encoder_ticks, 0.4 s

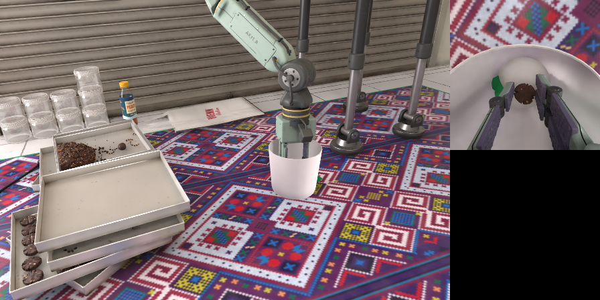R joints -2 54 -138 89 38 -51 -131, 371 282 53, 3 6 -100, 98 -19 2, 33. Torso joints 355. Camera 761 952 506, -27 -85 -45, -94 33 -5
2025,2658,473,3064,2478,1473,556,33,355

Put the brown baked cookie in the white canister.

2015,2639,475,3027,2476,1488,548,31,356
